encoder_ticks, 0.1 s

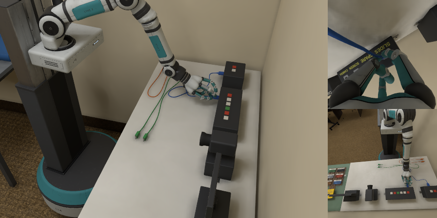R joints -21 64 95 20 -37 -9, 753 219 50, 84 11 -54, 53 8 84, 49, tips 0 28 100, 10 -5 146, 20 28 147, -20 28 147, -7 -5 146. Torso joints 757. Base. Camera 978 -992 1012, -28 70 -66, 93 37 0
1804,2773,3124,2273,1632,1948,49,0,28,100,10,-5,146,20,28,147,-20,28,147,-7,-5,146,757,0,0,2048

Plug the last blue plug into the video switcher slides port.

1804,2780,3110,2269,1615,1952,49,0,28,100,-4,9,136,20,28,146,-20,28,147,-5,5,143,758,0,0,2048
